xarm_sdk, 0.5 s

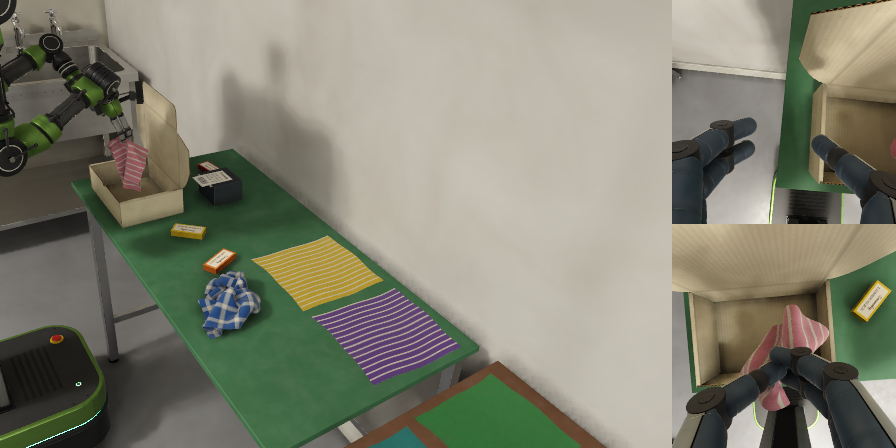R 426 -48 262, 31 0 -95, 1 -100 0, 0, tips 0 -6 141, 12 -4 144, -12 2 146. L 434 231 252, 47 0 -88, 1 -100 0, 49, tips 0 34 145, 12 -32 146, -12 -33 147. Base. Camera -138 -1814 1071, 54 66 -52, 80 -59 9
right.set_servo_cartesian([426.1, -48.5, 262.0, 179.9, -17.8, 0.5])
right.set_gripper_position(0)
right.move_thumb(0.0, -6.0, 141.4)
right.move_index(11.5, -3.6, 143.8)
right.move_middle(-11.5, 2.2, 145.7)
left.set_servo_cartesian([434.2, 231.0, 252.0, 180.0, -28.0, 0.7])
left.set_gripper_position(333)
left.move_thumb(0.0, 33.6, 145.3)
left.move_index(11.5, -32.5, 146.5)
left.move_middle(-11.5, -33.4, 146.7)
base.move(0.0, 0.0, 0.0)

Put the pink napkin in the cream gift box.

right.set_servo_cartesian([426.5, -49.6, 261.9, 180.0, -17.8, 0.5])
right.move_thumb(0.0, 14.0, 129.3)
right.move_index(11.5, -18.6, 134.6)
right.move_middle(-11.5, -18.0, 134.2)
left.set_servo_cartesian([434.7, 230.0, 252.0, 180.1, -27.9, 0.6])
left.set_gripper_position(337)
left.move_thumb(0.0, 33.9, 145.3)
left.move_index(11.5, -32.8, 146.5)
left.move_middle(-11.5, -33.8, 146.8)
base.move(-0.2, 13.0, 0.0)
